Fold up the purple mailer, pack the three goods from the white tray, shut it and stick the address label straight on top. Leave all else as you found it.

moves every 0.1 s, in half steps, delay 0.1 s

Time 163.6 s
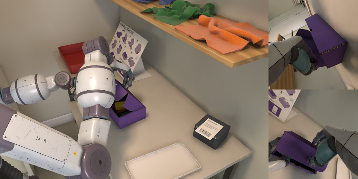C535 R478650468494600496585508551050t521522653i530593655m506593654e463644353 L467668494580517558441503580000t522462652i529445652m507444652e301660454

hold
hold
hold
R500504500t500501499 Lt504485497i500511495m500503499
Lt501496499i500503499m500501500
Lt500501500i501500500m500499500
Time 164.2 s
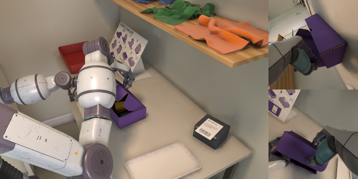C535 R478650468493600496585508551050t521523654i530593655m506594654e464643352 L467668494580517558441503580000t522462652i528445652m507444652e301660454

Rt500501500 Li501499500
Ri501500500 Lt500500499i500498500
Li500498500m500498500
Lt501502499i500496500m500496500
Rt500502500 Lt500505500i500486502m500490500
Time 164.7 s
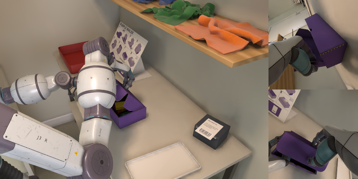C535 R478650468494600496585508551050t521523653i530593655m506594654e464643352 L467668495580517558441503580003t522466652i529443652m507443652e301660454

Rm500498500 Lt500508501i501479502m500482501
Ri499500499 Lt500510501m499476501
Lt500509501i501482501m499474500
Ri499500500 L500500500t500509500i500485501m499472499
Lt500510500i500485500m499474498
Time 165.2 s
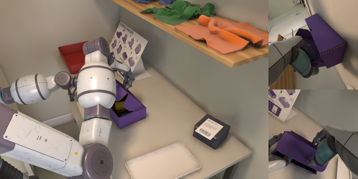C535 R478650468493600496585508552050t521523653i530593654m506594654e464643352 L467668495580517558441503581039t522477653i530420654m506415653e301660454

Lt500511500i500488500m499477498
Rt500502499 Lt500511500i500488500m499483499
Lt500510500i500489500m500488499
Lt500506500m500492500
Lt500502500m500499502
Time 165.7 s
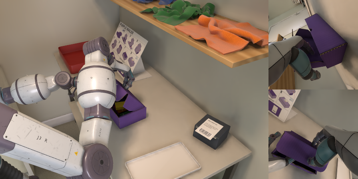C535 R478650468493600496585508552050t521523653i529593654m506594654e464643352 L467668495580517558441503581083t522493653i530398655m505381650e301660454

Rm501497500 Lt500499500m500504503
Lt500498500m500507503
Rt500502500 Lt500497500m500508502
Lt500497500m500508501
Lt500497500m500508501
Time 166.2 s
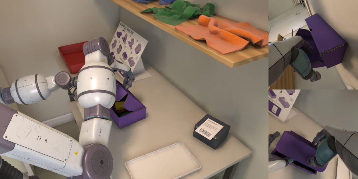C535 R479650468493600496585508551050t522523653i529593654m506593655e464643352 L467668494580517558441503581083t522494653i530395654m505385654e301660454

Lt500497500m500507500
Rt499502501m500497500 Lm500505500
Lm500504500
L490498495
L454490477
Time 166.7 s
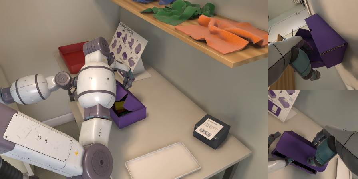C535 R478650468493600496585508551050t521523654i529593654m506593655e464643352 L467668494580517558441503580075t522490653i530395654m506395654e301660454

Rm500498499 L423480461497502507500e430478464
Rt500503499 L414472462489508519500e439482461
L424468477477510531500m500499500e465488479
Rm499498499 L431470504462504536500e485492502
L436472529448494533500m499498500e498496511
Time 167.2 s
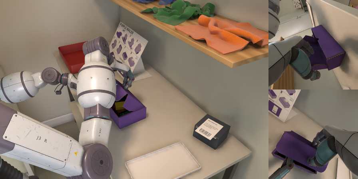C535 R478650468493600496585508552050t521523653i529593654m506594655e464643352 L451664487579530553444501583074t522490653i530395654m507396655e289656448

Rt500503500 L444476557435478525500e514506503
Rm500498500 L457478575429466519500e533514500
L478482578434462519500e553520516
L500486571446470523500e565518546
L522490560463486528500e573510584
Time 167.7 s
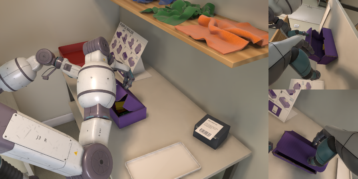C535 R478650468493600496585508552048t521524653i529593654m505593654e463643352 L438659500561570538428527564075t522490653i530395654m506394655e293658450

Rt500501500m500499501 L535490551477498531500e576496608
L541492542483504532500e578488611
Rt500500499 L544494536484504531500
Rm501500500 L547496532485504529500
Rm501501500 L547496532487504527500
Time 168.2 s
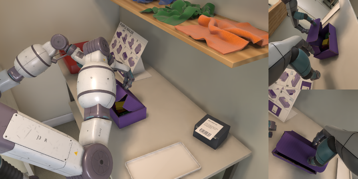C535 R478651468493600496585508551048t521524653i529593654m505592655e463643352 L445659511539590522419521556075t522490653i530395654m506394655e312657474

L549496528487506525500
Rt500500501 L551498527491510523500
L554502522493518519500e586472561
Rt500499501 L558502520494522516500e589472554
L560504516494524516500e591470546
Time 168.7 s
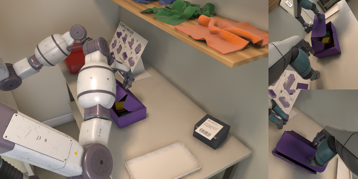C535 R478651468493600496585508551049t521524653i529593654m506593655e463643352 L457659517520597512421509561075t522490653i530395654m506394655e333650493

L563506517495524515500
Rm499500499 L564506514494526513500
Rt501500500m499500500 L562508512494524513500
L563506510495524515500
R499502498501500497500 L563508502495524515500
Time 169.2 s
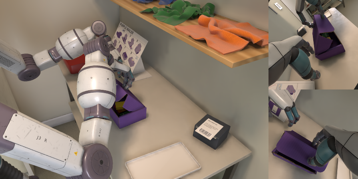C535 R478651468493600496585508551050t521523654i529593654m506593654e463643352 L472661520509600503436503576075t522490653i530395654m506394655e356641504

R498508494506500491500 L569514482496522512500
R496514490509498485500 L573522458495516510500
R496522490511498484500 L569528430496508509500
R498526494511500484500 L563532410497502507500
R501530497509502485500t499500499i501500500 L557538400499500506500
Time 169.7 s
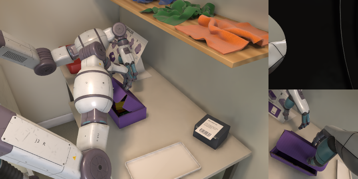C535 R478653467502600501585498552050t522523654i529593654m505593655e462645347 L489665514498600498449500586075t522490653i530395654m506394655e379635503

R500532500509500487500m501500499 L555544403498498504500
R501532502507500488500 L545556410496498505500
R499532498505500490500t499502500 L532564423496500505500
R495530496507500488500i500499500 L516544454
R495524496507500488500t500506500i499497500m500498500
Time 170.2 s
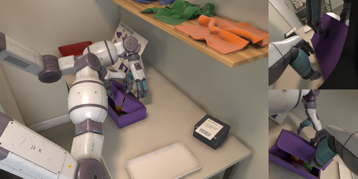C535 R478659467513599507584485552051t522521653i530593654m506594654e459648341 L500678490492600496448500586075t522490653i530395654m506394655e388640492

Ri499496500
R499510498
hold
Li501500500
R502506499500500500500t500503500i500499500
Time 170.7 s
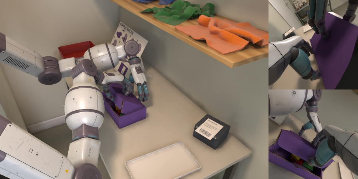C535 R478662467518598511583479551049t522523653i530592655m506593654e457649338 L501679488493600496448500586075t522490653i529394654m506394655e389640491

R495516496505502492500t500502500m500500501e496506486 Li501500501
R488530493513504482500t500501500i501500500e483514470
R482538490514504477500i500501500
R482534490512502478500t501501500 Li502501500
R485530491509500485500t501501500
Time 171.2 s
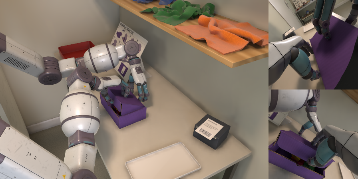C535 R476665466528595517581467548050t521522653i530592655m506594655e455652333 L501680488493600495448500585075t522490653i529394655m506394655e389641491

R486526493506500491500 Li501501500
R479516492495502508500t501503500i500498500
R466508491482502528500t501506499i500496499m500495498e495502525
R463510490476500541500i500495499m500493498e499500536
R470516491476500541500t500504499m500495499e500500533
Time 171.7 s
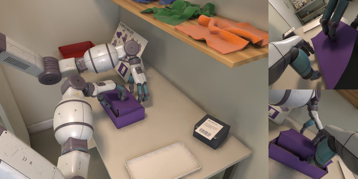C535 R471670464528594516582467547051t522524653i530593655m506597655e451654331 L501680488492600496448500586075t522490653i531395655m506394655e389641491

R482524490477500538500 Li499500499
R492522495478500536500t500505500i500497500m500496500
R497514499483500530500t499496501i500503501m500500501
R498510501489500519500
Rm500502500
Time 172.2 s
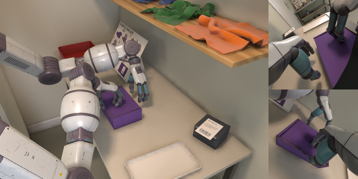C535 R465673462498600499587502550043t522527653i530591654m506591654e451654339 L501679488493600496448500586075t522490653i530395654m506394655e389640491

Ri500502501
Ri501502501
hold
R501502502500500500500 L501502502
hold
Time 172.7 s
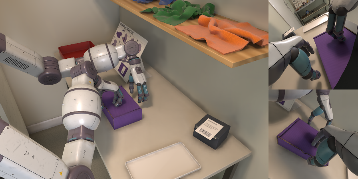C535 R465673462496600498587505550049t521523653i529593655m506593654e451653340 L501680488493600496448500586075t522490653i530395654m506394655e389641491

Ri501502500
R501502502
hold
Ri500502500
R500506500
R497512499499500498500
